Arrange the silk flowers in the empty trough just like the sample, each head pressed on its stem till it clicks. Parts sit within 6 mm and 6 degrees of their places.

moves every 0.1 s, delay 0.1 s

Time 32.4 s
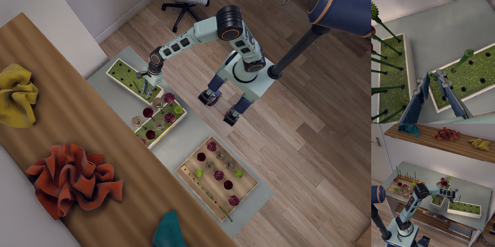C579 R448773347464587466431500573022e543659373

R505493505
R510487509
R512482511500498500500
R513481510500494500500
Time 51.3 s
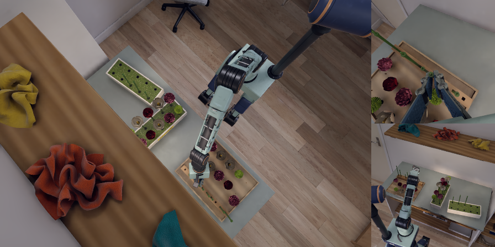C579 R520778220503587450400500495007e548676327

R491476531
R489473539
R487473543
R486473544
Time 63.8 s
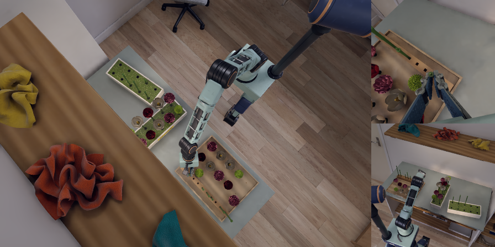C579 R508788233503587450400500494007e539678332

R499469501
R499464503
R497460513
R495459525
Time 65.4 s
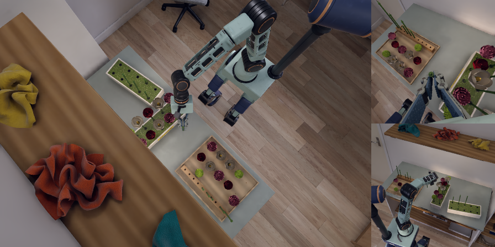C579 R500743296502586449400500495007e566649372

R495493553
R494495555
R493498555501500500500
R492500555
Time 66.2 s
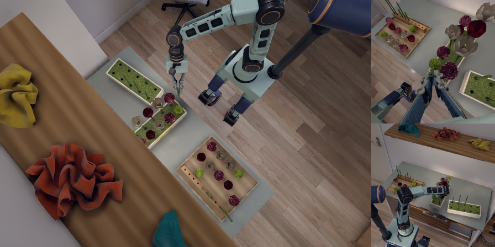C579 R495741340501586450400500497007e575647380

R473521540501515500500
R467524532501517500500
R463526521501518500500
R461528513500519501500
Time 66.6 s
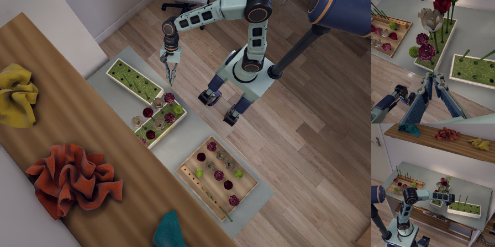C579 R482751359491587451402501520007e567649383

R461528506500519501500
R461527502501519501500
R465526499501518501500
R472524497500516501500
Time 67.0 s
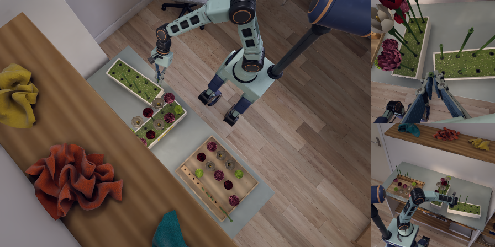C579 R465764362478587456411501546007e555654385

R482517497500512501500
R490511498500508501500
R497505499500504500500
hold
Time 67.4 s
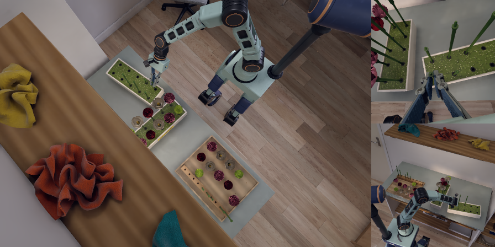C579 R458771361471587460419500559007e548657385

R500500499
hold
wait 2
R500504501
R500508502
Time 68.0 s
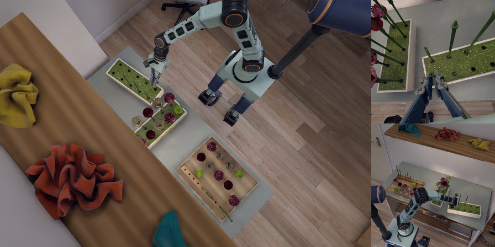C579 R458771361471587460420500559007e548657384

R500509501
R500507500
R500508500
R500510500
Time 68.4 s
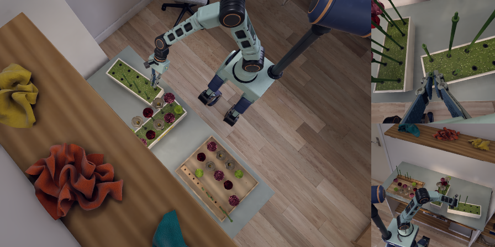C579 R458774362471587460420500559007e546658385

hold
R500502500
hold
R500500500
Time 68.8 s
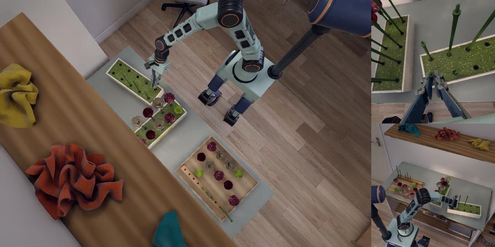C579 R458777362471587460420500559007e545659386

R500501500
R500508500
R500516500
R500520500
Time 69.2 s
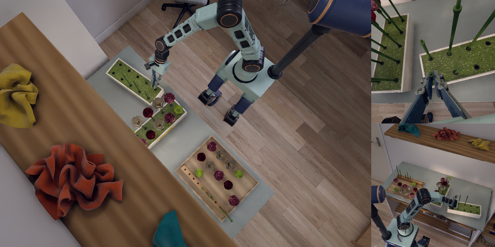C579 R458779362471587460420500559007e544659386

R500518500
R500513500
R500507500500501501515
R500503500
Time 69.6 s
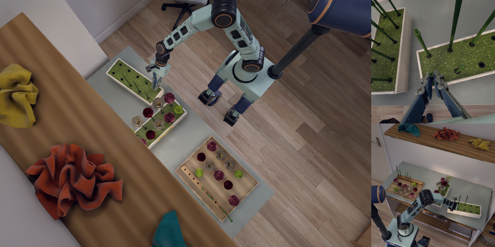C579 R458786362471587460420500560007e540662388

R500501500500500500500
hold
hold
hold
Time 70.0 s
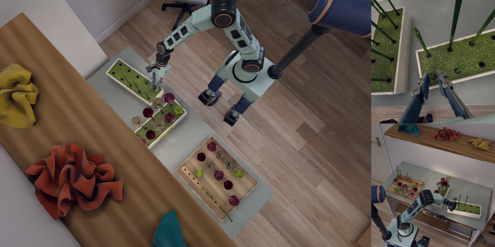C579 R458786362470587460420500560022e540662388

hold
R504494505
R509486511
R513476514500497500500
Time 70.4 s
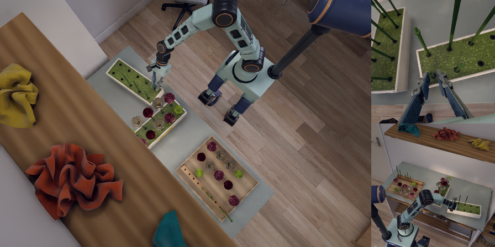C579 R459786362470587460420500560022e541662388

R514469513500494500500
R513460504500492500500
R513452495499490500500
R512450486499489500500
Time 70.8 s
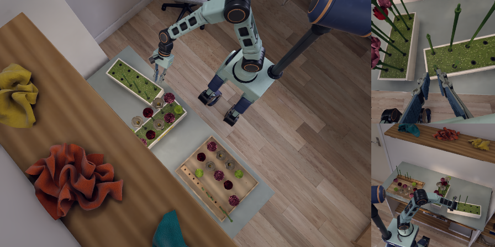C579 R465769366473586457415500552022e551656388

R511451480499489500500
R511454475499489500500
R512456471499488500500
R513460468498488500500
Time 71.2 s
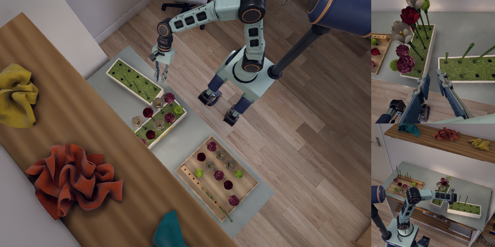C579 R470748357480586452407499537022e562651384

R513463464498488500500
R515467460498487500500
R517472457498487500500
R517479455498487500500
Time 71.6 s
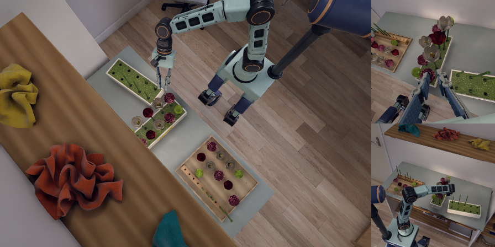C579 R476734343488585448402500522022e568649381

R519484452498487500500
R520491452498487500500
R521495451498488500500
R522501451498489500500
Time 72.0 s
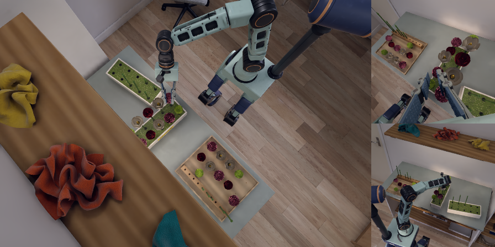C579 R484727323498584445400500502022e568649378

R522505452498490500500
R523509453498490500500
R524511452499491499500
R524512453499493500500
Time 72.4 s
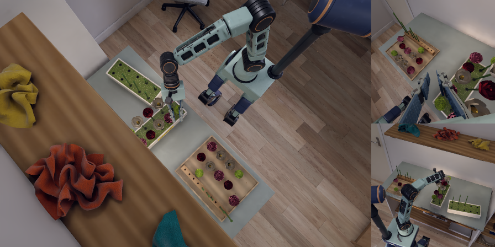C579 R495729299509583444401500484022e566649374

R524513454499494500500
R524514455
R524515455499499500500
R525514456
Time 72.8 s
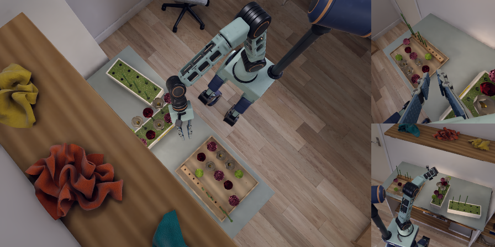C579 R505735278513582445403500477022e562651369

R525514457
R526514456
R526514455
R526514454
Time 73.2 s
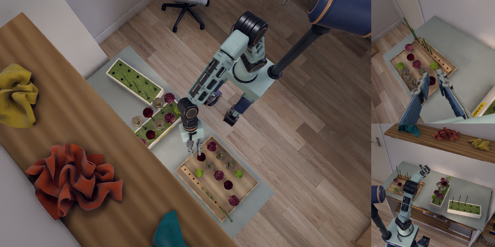C579 R516742259513582445403500477022e560653362

R525513455
R526512455
R526511455
R526511455
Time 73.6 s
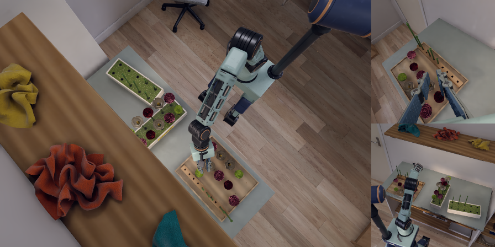C579 R526747241513582445403500477022e557657351

R525512455
R525512454
R524512454
R524514455
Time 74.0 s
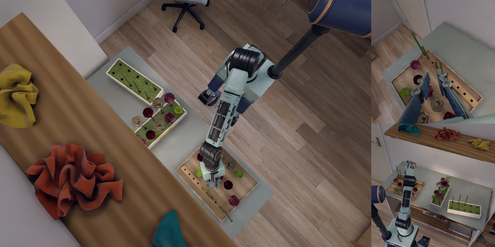C579 R537752221513582445403500477022e556664337

R523517455
R518520459
R514522466
R509520475
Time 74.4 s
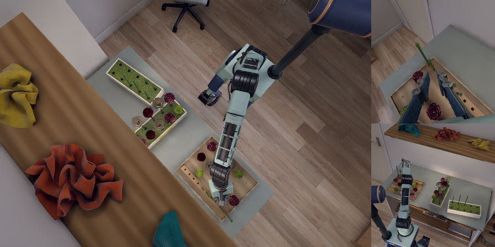C579 R547760200513582445403500477022e559675321

R505515485
R501507494
hold
hold
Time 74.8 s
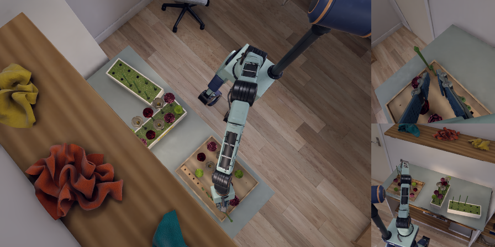C579 R549766194513582444403500477022e560681314

R500500500
R500501499
R501506495
R502512492
R503516489
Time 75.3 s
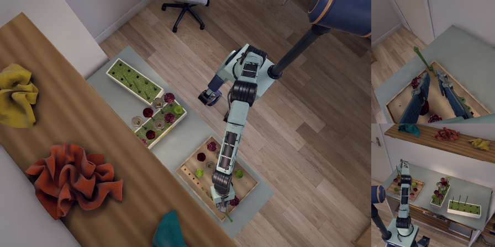C579 R549767193513582444403499477022e560682313

R502516488
R502514491
R501511493
R501505496
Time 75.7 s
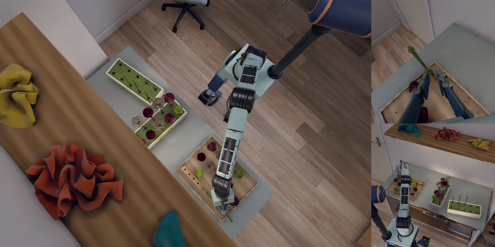C579 R550774189513582444403500477022e560688309

hold
hold
R500499500500500499478
R500500500
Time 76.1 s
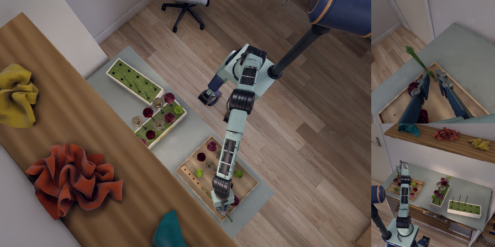C579 R551775188513582444403499477022e560690308

hold
hold
hold
hold
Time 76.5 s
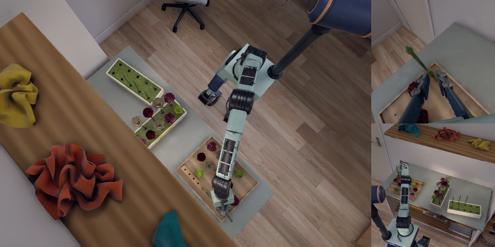C579 R551775188513582444403500477022e559690308

hold
hold
hold
hold
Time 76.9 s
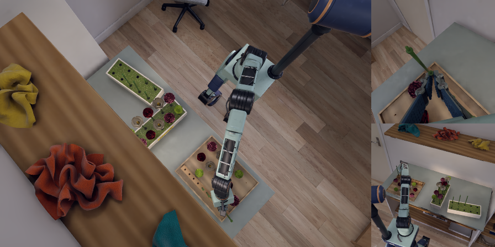C579 R551775188513582444403500477007e559690308

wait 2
R500490500
R500480500
R500472500
R500472502
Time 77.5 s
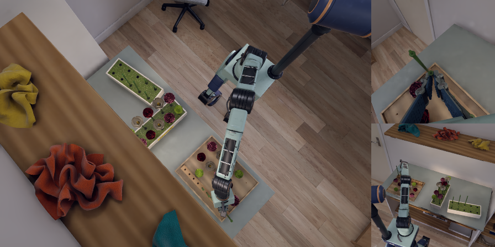C579 R550772187513582444403500477007e560688309

R499477511
R496482522500501500500
R491482534500503500500
R486480542500505500500
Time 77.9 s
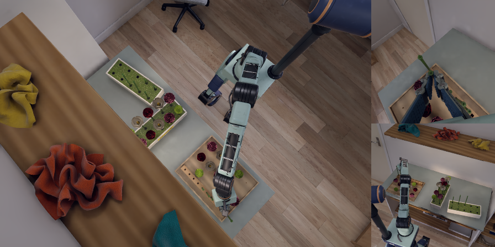C579 R550760192513582444402500478007e561681314

R482478546501506500500
R479477545501506500500
R476477543501506500500
R475477541501506500500
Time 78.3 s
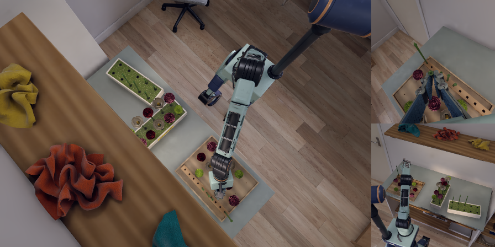C579 R542751212507581442401500487007e561665331

R472476540501507500500
R470475538501507500500
R469475536501506500500
R468475536501506500500
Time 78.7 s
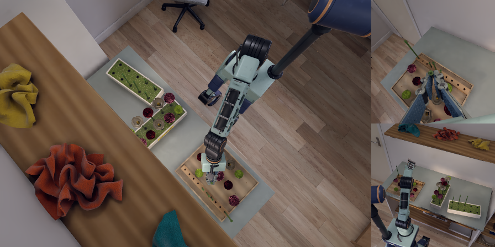C579 R532742227502581442400500496007e564656346

R468475536501507499500
R468474534501507500500
R467475533500507500500
R466475534500507500500
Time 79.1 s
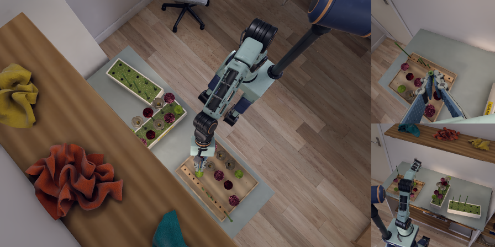C579 R519731244497582443400500506007e568652356

R466475534500507500500
R466475534500508500500
R466476535501508500500
R466477536501508500500
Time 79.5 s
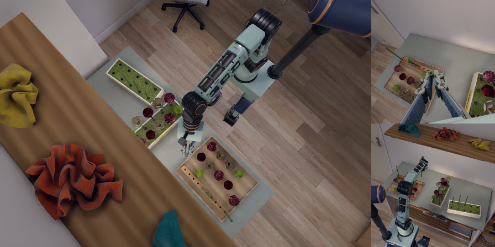C579 R504719259491582443401500517007e570650363

R467478536500508500500
R466478538500508501500
R467480539500508501500
R467482540500508500500
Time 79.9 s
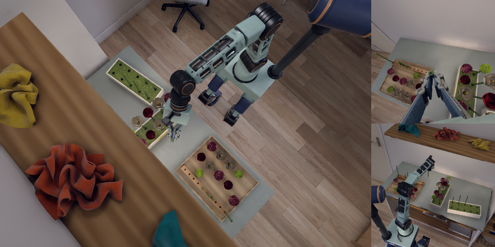C579 R490709275484582445404500528007e571649367

R470485540500508500500
R470487542501509500500
R470489545501509500500
R471493546500508500500
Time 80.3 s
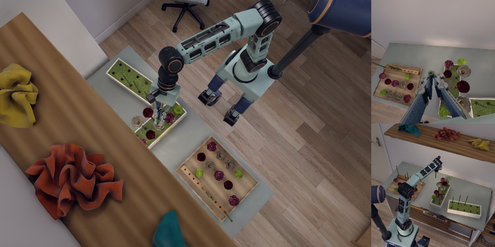C579 R474701295476582448409500542007e570649370

R472497547500509500500
R474501547500509500500
R476505546500508500500
R476508548501508500500
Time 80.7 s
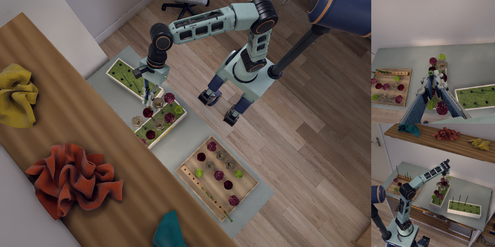C579 R464699313470582451415500552007e568649372

R476512549501509500500
R477516547500508500500
R479520546500508501500
R480523545501508501500
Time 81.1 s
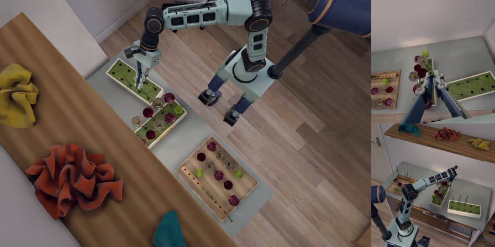C579 R453703334465582455422500562007e565650375

R481527544501507500500
R481530541500507500500
R481533539500507500500
R482534537500506500500
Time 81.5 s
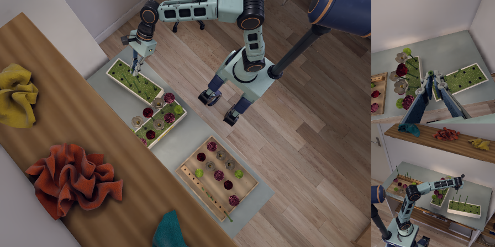C579 R444716356459582460430500571007e559651378

R483537535501506500500
R484540532501506500500
R485542529500506501500
R486544526500506501500
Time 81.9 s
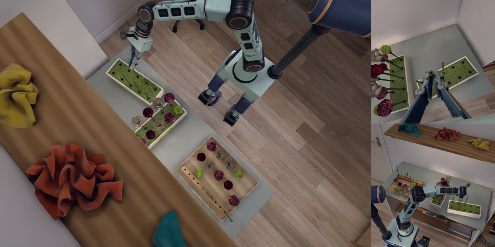C579 R437732372456582464436500577007e551655381

R489544521500506500500
R491541514500505500500
R495532507501504500500
R498522504501503500500
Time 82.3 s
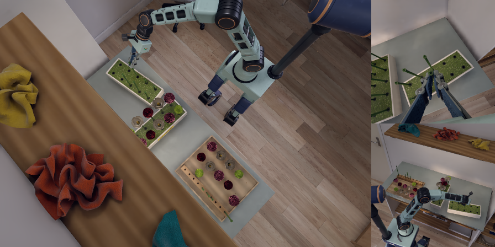C579 R431751381453582467443501582007e543660384

R500510501
hold
hold
R500499500
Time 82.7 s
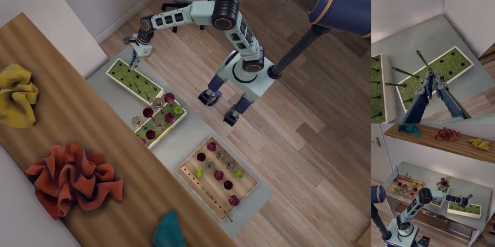C579 R431757382452582469445500583007e541661385

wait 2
R500504501
R499508501
R499509501
R500507500
